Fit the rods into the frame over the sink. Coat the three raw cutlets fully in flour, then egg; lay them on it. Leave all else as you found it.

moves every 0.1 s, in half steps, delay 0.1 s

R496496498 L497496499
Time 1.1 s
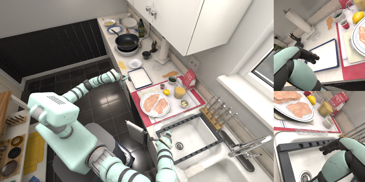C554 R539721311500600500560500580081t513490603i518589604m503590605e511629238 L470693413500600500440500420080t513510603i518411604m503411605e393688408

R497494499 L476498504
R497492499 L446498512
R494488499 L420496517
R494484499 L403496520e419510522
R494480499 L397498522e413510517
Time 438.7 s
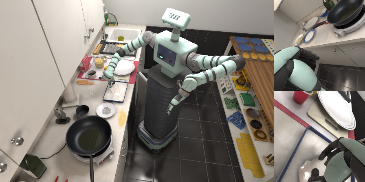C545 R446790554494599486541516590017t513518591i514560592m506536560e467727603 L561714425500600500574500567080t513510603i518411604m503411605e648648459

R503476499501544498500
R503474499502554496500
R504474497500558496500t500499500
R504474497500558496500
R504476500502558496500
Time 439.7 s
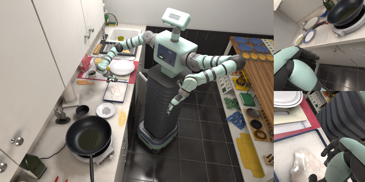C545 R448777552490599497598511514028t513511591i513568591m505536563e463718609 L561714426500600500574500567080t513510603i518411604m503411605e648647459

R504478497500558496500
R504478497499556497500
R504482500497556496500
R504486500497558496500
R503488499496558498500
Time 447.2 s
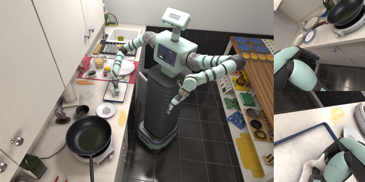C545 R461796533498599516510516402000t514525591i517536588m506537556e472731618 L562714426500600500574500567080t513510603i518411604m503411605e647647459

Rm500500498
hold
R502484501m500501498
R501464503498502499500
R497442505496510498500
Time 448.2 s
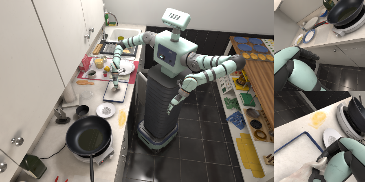C545 R460774535500599510492510401000t514525591i517536589m506538552e468720626 L561714426500600500574500567080t513510603i518411604m503411605e648647459

R506406476494530503500
R509410462495528502500
R511414454495526502500
R513416450496526503500
R516414449496524503500
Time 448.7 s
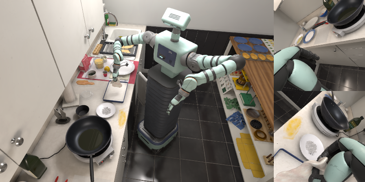C545 R461749527500600504465503407000t514525591i517536589m506538552e463712621 L561714426500600500574500567080t513510603i518411604m503411605e648647459

R514412453495522502500
R513410459495518502500
R512408465493514501500
R509406471493510501500e489454453
R507406474493506501500
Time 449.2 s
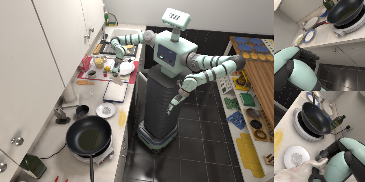C545 R464724514498600500447499415000t514525591i517536589m506538552e456700604 L562714425500600500574500567080t513510603i518411604m503411605e648648459

R507420479495504502500
R506440485496504500500
R504462493
R503482499497502501500
R502492501
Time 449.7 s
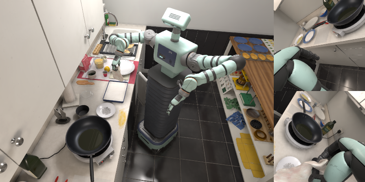C545 R466706508498600495444495418000t514525591i517536589m506538552e455689596 L562714425500600500574500567080t513510603i518411604m503411605e648647459

hold
hold
hold
hold
hold
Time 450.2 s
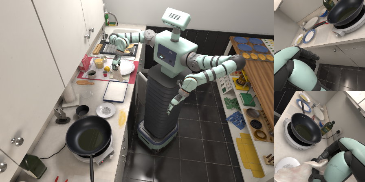C545 R466705508497600495443494418000t514525591i517536589m506538552e455689595 L562714425500600500574500567080t513510603i518411604m503411605e648647459

hold
hold
hold
hold
hold
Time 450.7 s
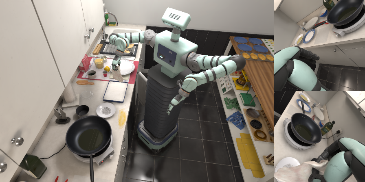C545 R466705508497600495443494418000t514525591i517536589m506538552e455689595 L562714425500600500574500567080t513510603i518411604m503411605e648647459

hold
B501501500
B503503500
B506505500
B510508500
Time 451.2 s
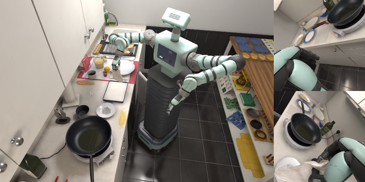C545 R466705508497600494443494418000t514525591i517536589m506538552e455689594 L562713425500600500574500567080t513510603i518411604m503411605e648647458

B513511500
R500498496 B516514500
B519517499
B522519499
B525522500
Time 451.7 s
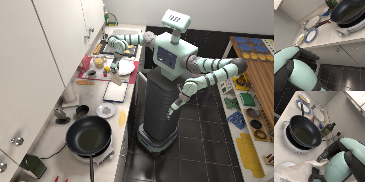C545 R464706498497600494443494418000t514525591i517536589m506538552e454689584 L560714415500600500575500567080t513510603i518411604m503411605e646647448

B527524500
B530526499
B533529499
B536531500
B538533500
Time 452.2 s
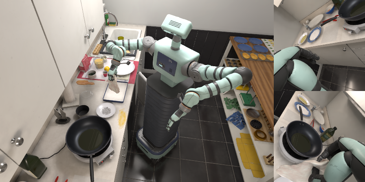C545 R462705477497600494443494418000t514525591i517536589m506538552e451689564 L557713394500600500575500567080t513510603i518411604m503411605e643647426

B540535499
B542537499
B544539500
B546540500
B548542499
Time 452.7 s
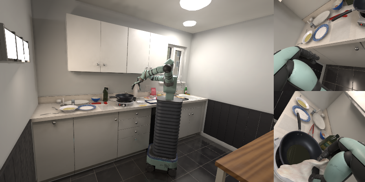C510 R508555768494600499400494498000t514525591i517536589m506538552e572538828 L498563642500600500598500479080t513510603i518411604m503411605e576496592

B550543499
B551544499
B552546499
B553547499
B554547499
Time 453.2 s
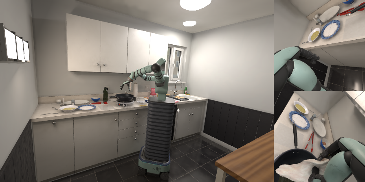C510 R476555751494600499400494498000t514525591i517536589m506538552e540538810 L465563625500600500598500479080t513510603i518411604m503411605e543496574

B554547499
B555548499
B555548500
B556549500
B556549499
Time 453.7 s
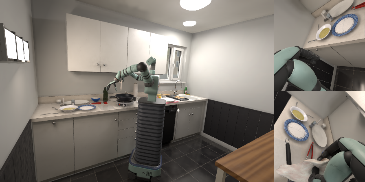C510 R441554731494600499400494498000t514525591i517536589m506538552e505538791 L430563605500600500598500479080t513510603i518411604m503411605e507496555

B555548499
B554547499
B554547499
B554547499
B553546499
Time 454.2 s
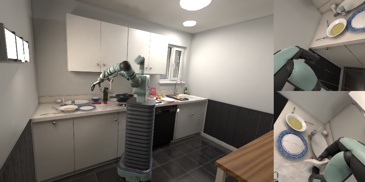C510 R405554712494600499400494499000t514525591i517536589m506538552e470538772 L393563586500600500598500478080t513510603i518411604m503411605e471496535

B551545499
B550544499
B549542500
B547541500
B544539499
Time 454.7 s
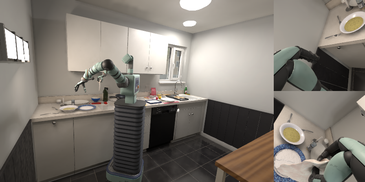C510 R371555694494600499400494499000t514525591i517536589m506538552e437538754 L360563568500600500598500478080t513510603i518411604m503411605e437496517

B543538499
B541536499
B539534499
B537532500
B534530500
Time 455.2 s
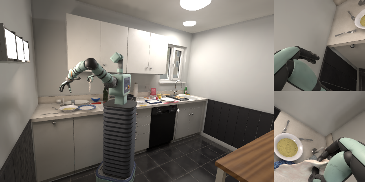C510 R344554679494600499400494499000t514525591i517536589m506538552e409538739 L332563553500600500597500478080t513510603i518411604m503411605e409497502

B531527500
B529525499
B526523499
B523520500
B520517500
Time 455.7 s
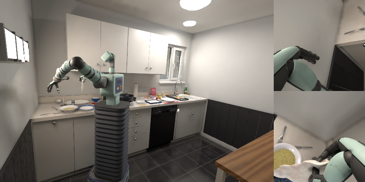C510 R324555669494600499400494499000t514525591i517536589m506538552e390537728 L312563543500600500597500478080t513510603i518411604m503411605e389496492

B517515500
B514513500
B511510500
B508507500
B505504500
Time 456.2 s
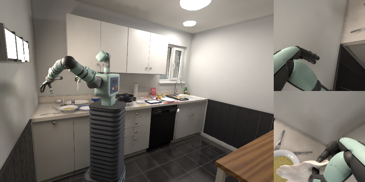C510 R313555663494600499400494499000t514525591i517536589m506538552e379537723 L301563537500600500597500478080t513510603i518411604m503411605e378496486

hold
hold
hold
hold
hold
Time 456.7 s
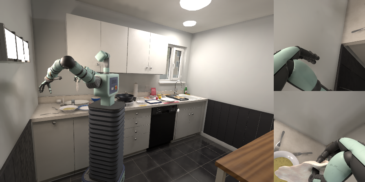C510 R313554663494600499400494499000t514525591i517536589m506538552e378538722 L300563537500600500597500478080t513510603i518411604m503411605e377496485

hold
hold
hold
hold
hold
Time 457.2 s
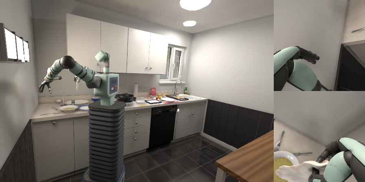C510 R312555662494600499400494499000t514525591i517536589m506538552e377538722 L300563537500600500597500478080t513510603i518411604m503411605e377496485

hold
hold
hold
hold
hold
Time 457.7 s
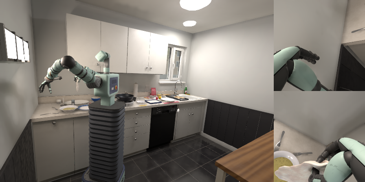C510 R312554662494600499400494499000t514525591i517536589m506538552e377538722 L300563537500600500597500478080t513510603i518411604m503411605e377496485

hold
hold
R504528498500500496500
R504562494500498491500
R505576491501498488500
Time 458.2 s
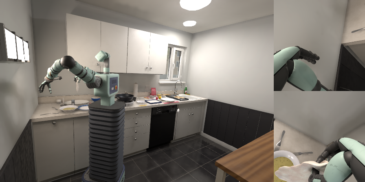C510 R313557662495600499400495499000t514525591i517536589m506538552e377539722 L300563537500600500597500478080t513510603i518411604m503411605e377496485

R505582491500498487500
R504584489500498487500
R504584489502498486500e497554484
R505584491502496486500
R505580491501496488500
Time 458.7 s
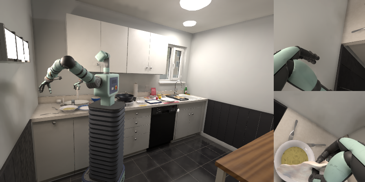C510 R313581659508600500400508497000t514525591i517536589m506538552e377552719 L300563537500600500597500478080t513510603i518411604m503411605e377496485

R506568493500498491500
R505550496500500491500
R503528496
R502510499
R503500501
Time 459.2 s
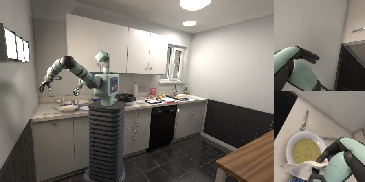C510 R314598657518598501402518495000t514526591i517536589m506538552e377561715 L300563537500600500597500478080t513510603i518411604m503411605e377496485

hold
hold
hold
hold
hold
